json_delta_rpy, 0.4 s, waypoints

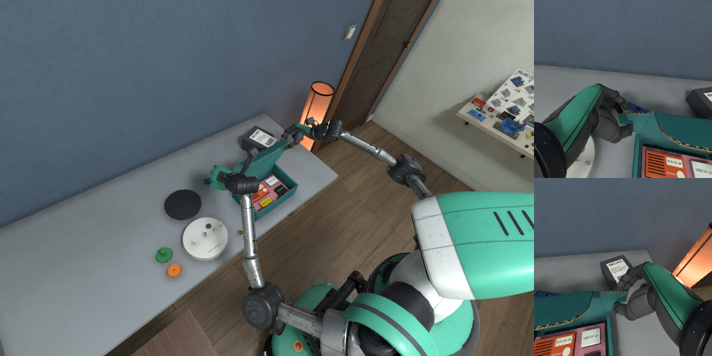R 692 -148 179, 25 48 -84, 88 -47 0, 28, tips 15 25 125, 24 68 125, 6 68 125, -10 40 66, -21 39 60. L 694 152 174, 26 -49 -83, -88 -47 0, 29, tips 16 -25 124, 24 -68 126, 6 -68 125, -10 -40 66, -21 -39 60. Base. Camera 247 514 904, 38 -50 -78, -66 -73 15

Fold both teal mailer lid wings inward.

{"right": {"position": {"x": 0.2, "y": 1.9, "z": -3.0}, "grip": 0.19, "thumb": {"thumb_x": 0.0, "thumb_y": 6.0, "thumb_z": 0.0}, "index": {"index_x": 0.0, "index_y": -4.0, "index_z": 0.0}, "middle": {"middle_x": 0.0, "middle_y": -5.0, "middle_z": 0.0}, "ring": {"ring_x": -0.1, "ring_y": -0.4, "ring_z": -0.2}, "little": {"little_x": 0.8, "little_y": 0.0, "little_z": -0.1}}, "left": {"position": {"x": 0.3, "y": -1.7, "z": -2.4}, "grip": 0.20, "thumb": {"thumb_x": -1.0, "thumb_y": -5.0, "thumb_z": 0.0}, "index": {"index_x": 0.0, "index_y": 6.0, "index_z": 0.0}, "middle": {"middle_x": 0.0, "middle_y": 5.0, "middle_z": 0.0}, "ring": {"ring_x": -0.1, "ring_y": -0.7, "ring_z": -0.7}, "little": {"little_x": 0.3, "little_y": 0.0, "little_z": 0.1}}, "base": {"forward": -0.2, "left": 0.0, "turn_left": 0.0}}
